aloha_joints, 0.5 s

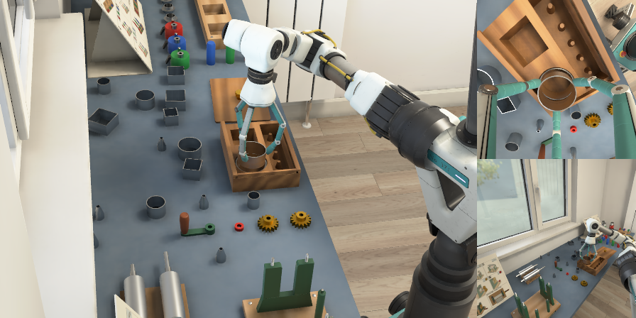R joints -39 72 82 125 -82 114 110, 323 -433 86, 9 5 -99, 0 100 5, 64, tips 0 -38 199, 34 19 199, -33 20 199. Torso joints 189. Base. Camera 1200 736 1287, -44 -62 -64, -83 56 3
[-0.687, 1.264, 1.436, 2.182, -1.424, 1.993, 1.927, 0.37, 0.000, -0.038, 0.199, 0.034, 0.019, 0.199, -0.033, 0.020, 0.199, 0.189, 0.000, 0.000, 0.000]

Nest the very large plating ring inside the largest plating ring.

[-0.699, 1.246, 1.409, 2.192, -1.451, 1.975, 1.913, 0.28, 0.000, -0.025, 0.197, 0.017, 0.009, 0.195, -0.017, 0.010, 0.195, 0.189, 0.000, 0.000, 0.000]
